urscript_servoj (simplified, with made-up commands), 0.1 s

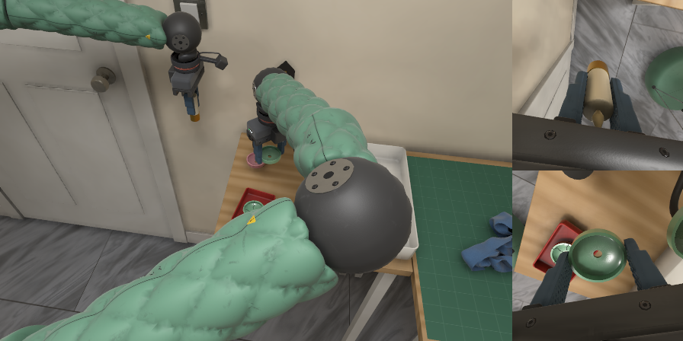R joints -50 134 37 98 115 -67 -19, 807 -389 145, 0 -1 -100, 80 -60 0, 58. L joints 114 7 -112 78 -62 78 165, 826 -162 219, 0 0 -100, -98 -19 0, 24. Torso joints 560. Camera 164 -612 852, 61 25 -75, 38 -93 0
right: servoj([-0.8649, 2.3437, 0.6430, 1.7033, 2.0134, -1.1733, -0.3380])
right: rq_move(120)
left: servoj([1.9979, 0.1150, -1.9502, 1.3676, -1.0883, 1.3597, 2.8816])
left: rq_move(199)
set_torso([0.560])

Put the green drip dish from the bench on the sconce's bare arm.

right: servoj([-0.8857, 2.4135, 0.6854, 1.6390, 2.0608, -1.1924, -0.3359])
right: rq_move(131)
left: servoj([1.9997, 0.1154, -1.9497, 1.3702, -1.0884, 1.3593, 2.8836])
left: rq_move(213)
